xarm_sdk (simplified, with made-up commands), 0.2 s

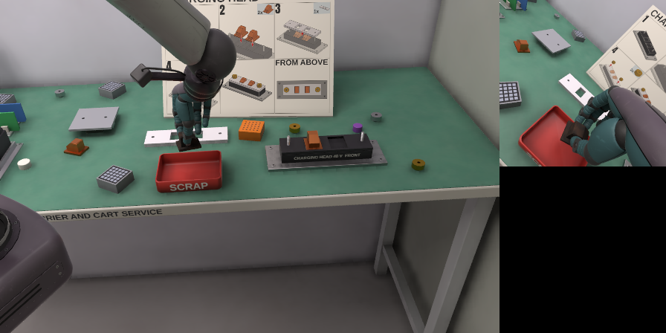R 472 -47 105, -6 10 -99, 67 74 3, 17, tips 15 31 124, 21 63 125, 4 63 126, -13 57 122, -27 59 109. Base. Camera -109 -539 572, 69 42 -59, 49 -87 -4
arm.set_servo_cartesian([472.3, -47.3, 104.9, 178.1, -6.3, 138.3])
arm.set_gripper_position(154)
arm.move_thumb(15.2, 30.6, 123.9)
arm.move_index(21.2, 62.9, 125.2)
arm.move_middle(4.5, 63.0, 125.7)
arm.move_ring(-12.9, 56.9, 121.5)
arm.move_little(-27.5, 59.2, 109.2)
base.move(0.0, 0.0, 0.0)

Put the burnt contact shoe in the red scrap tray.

arm.set_servo_cartesian([463.4, -37.5, 81.3, 177.9, -7.3, 142.8])
arm.set_gripper_position(21)
arm.move_thumb(16.1, 42.8, 120.2)
arm.move_index(20.2, 55.6, 122.9)
arm.move_middle(4.2, 57.8, 123.5)
arm.move_ring(-12.9, 57.3, 121.5)
base.move(0.0, -0.2, 0.0)
